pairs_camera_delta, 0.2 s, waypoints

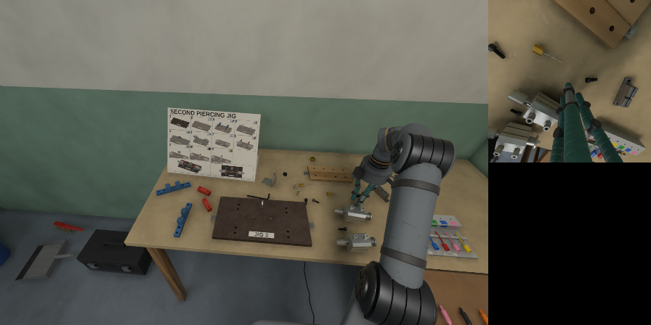R 459 152 860, -1 76 65, 34 -61 71, 24. Base. Camera 710, 0 -75 -66

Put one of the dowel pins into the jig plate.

position x=+0 y=+1 z=+1 rotation rx=+0.1 ry=+0.0 rz=+0.0 | base forward=+0 left=+0 turn_left=+0.0
